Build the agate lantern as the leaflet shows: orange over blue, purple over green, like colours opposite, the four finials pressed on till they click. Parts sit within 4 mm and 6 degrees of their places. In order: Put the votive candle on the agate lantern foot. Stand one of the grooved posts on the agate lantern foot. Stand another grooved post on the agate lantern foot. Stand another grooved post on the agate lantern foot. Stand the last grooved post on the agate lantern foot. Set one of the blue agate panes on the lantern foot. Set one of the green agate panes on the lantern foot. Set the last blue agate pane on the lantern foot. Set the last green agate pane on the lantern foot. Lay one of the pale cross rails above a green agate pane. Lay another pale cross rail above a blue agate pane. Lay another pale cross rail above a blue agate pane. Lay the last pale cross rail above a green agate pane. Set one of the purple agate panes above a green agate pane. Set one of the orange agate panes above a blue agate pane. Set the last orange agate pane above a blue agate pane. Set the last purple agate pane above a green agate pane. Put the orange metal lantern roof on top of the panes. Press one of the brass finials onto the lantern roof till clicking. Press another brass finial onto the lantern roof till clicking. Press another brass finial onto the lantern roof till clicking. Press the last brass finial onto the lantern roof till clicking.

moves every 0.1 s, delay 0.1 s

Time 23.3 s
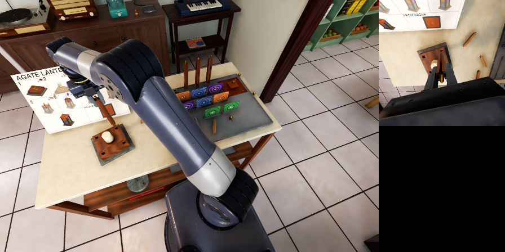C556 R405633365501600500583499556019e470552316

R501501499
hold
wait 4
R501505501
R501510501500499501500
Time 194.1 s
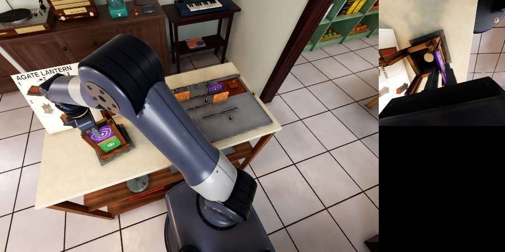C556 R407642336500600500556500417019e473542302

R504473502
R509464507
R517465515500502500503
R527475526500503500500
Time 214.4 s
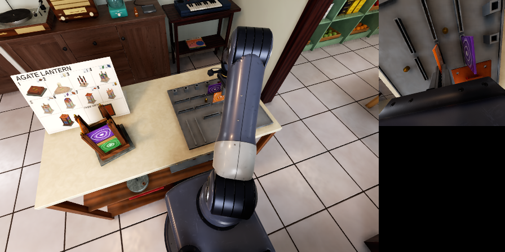C556 R542669416500600500466500594004e534561349

R500491499
R500496499
hold
hold
hold
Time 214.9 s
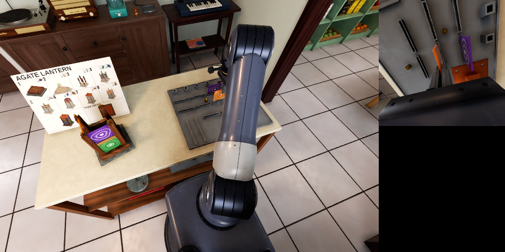C556 R542666416500600499466500594004e533559348

R494494496500502500500
R486488493500504500500
R473481487501507499500
R463478481500511500500
R457476478500513500500
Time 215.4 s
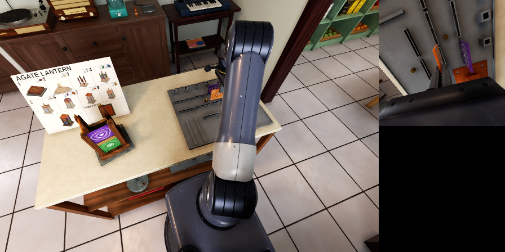C556 R536662413500600500472500596004e530554344

R455477477500513500500
R453477477500513500500
R455478477499513500500
R454479477499513500500
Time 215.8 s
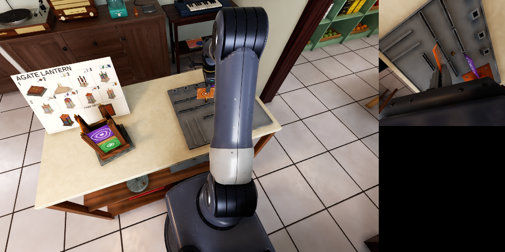C556 R517652404501600501491499600004e520544335

R454479477500513500500
R454479477500514500500
R454480477500514500500
R453480477500513500500
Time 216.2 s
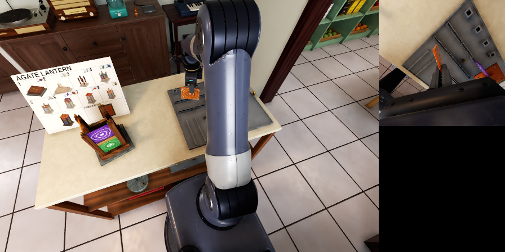C556 R497643394502600500511500599004e512538325

R454480477499513501500
R455480477499513501500
R455480478499513500500
R455480477500514500500
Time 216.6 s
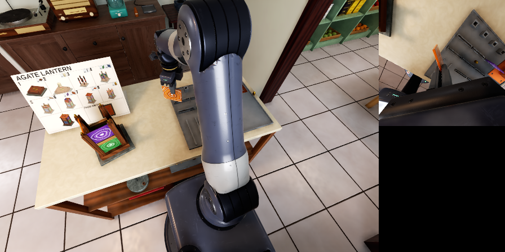C556 R477635384502600499531500595004e506534317

R453479477500514500500
R454480477499513500500
R454481477499514500500
R454481478500514501500
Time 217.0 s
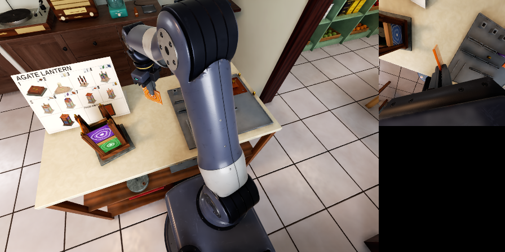C556 R457626374503600499550500587004e499533311

R453481477500513501500
R454483477499513500500
R454483477499514500500
R453485477499514500500
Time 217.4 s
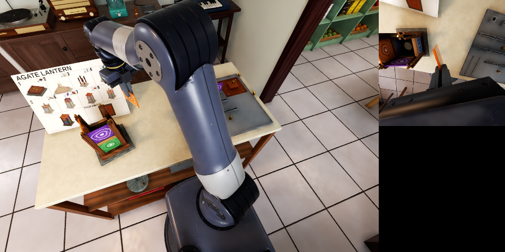C556 R436619365503600498566500575004e492535308

R455487477500513501500
R462494481500511501500
R471499485499509501500
R484505491499506500500
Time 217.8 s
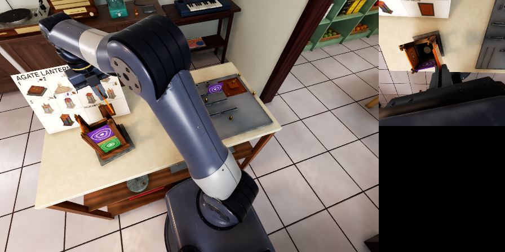C556 R417614355503600497579500561004e482539307

R494507496
R500505500
hold
hold
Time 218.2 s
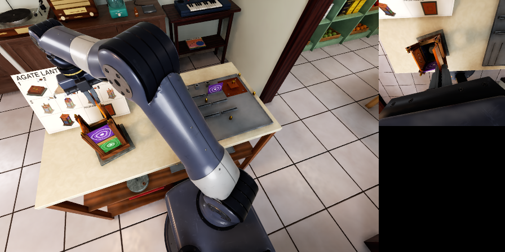C556 R413616353503600496583500556004e479541307

hold
hold
hold
R503498500
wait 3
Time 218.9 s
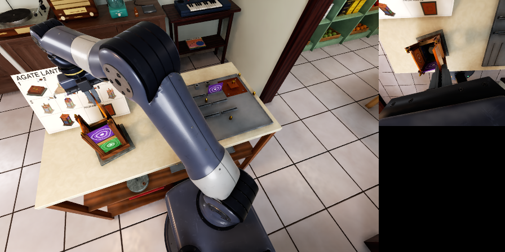C556 R413616353503600496582500557004e479541307

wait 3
R501503499
R501507499
R501511499
R501512500
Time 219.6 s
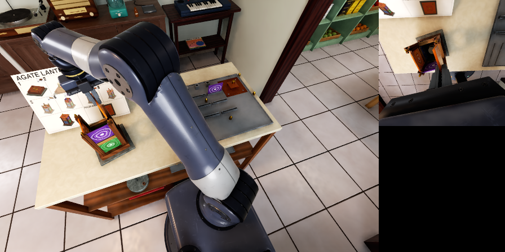C556 R413618353503600496582500557004e479541307

R501509500
R502505500
R501503500
hold
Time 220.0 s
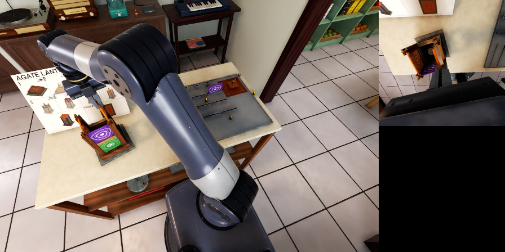C556 R413622353503600496582500557004e478542308

R500501500
R501503500501501501500
R502508499502501502500
R503513498504500502500
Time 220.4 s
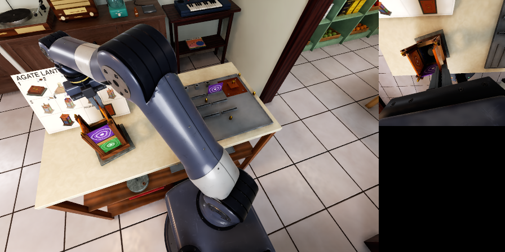C556 R413624353502600496583500556004e478542308

R502522498
R501528498502500501500
R502531499
R502527499
